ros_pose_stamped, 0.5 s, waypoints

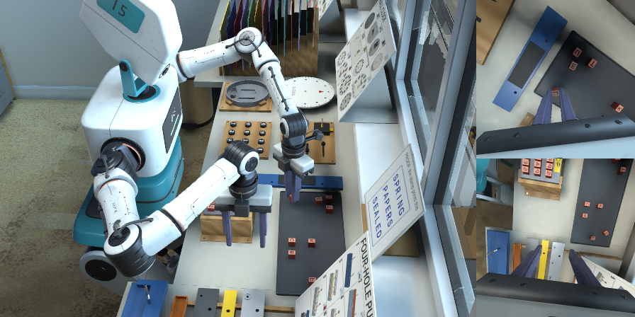R 380 -320 949, 0 0 -100, 100 1 0, 70. L 480 16 797, 0 -1 -100, 69 -73 0, 17. Base. Camera 518 -1254 1958, -12 77 -62, 99 12 -5
right_pose: {position: {x: 0.3799, y: -0.3196, z: 0.9493}, orientation: {x: 0.704, y: 0.710, z: 0.001, w: 0.001}}
right_gripper: {position: 0.0700}
left_pose: {position: {x: 0.4797, y: 0.0160, z: 0.7973}, orientation: {x: 0.929, y: 0.370, z: -0.003, w: 0.003}}
left_gripper: {position: 0.0171}
base: {forward: 0.0000, left: 0.0000, turn_left: 0.000}

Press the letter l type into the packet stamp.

left_pose: {position: {x: 0.4516, y: 0.0087, z: 0.8540}, orientation: {x: 0.975, y: 0.222, z: -0.002, w: 0.003}}
left_gripper: {position: 0.0002}
